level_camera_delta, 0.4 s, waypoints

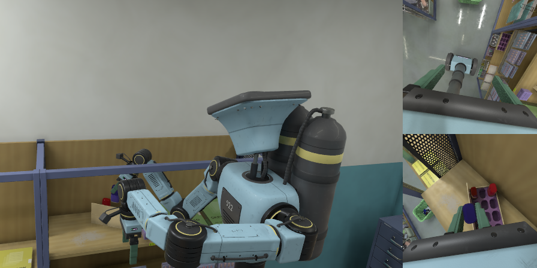R -321 781 1559, -57 82 9, 15 0 99, 26. L -164 729 1042, 0 100 0, -37 0 93, 110. Camera 2014, 3 30 95, 100 -9 0

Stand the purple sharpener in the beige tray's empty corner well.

R593572575499505495488 L500500500
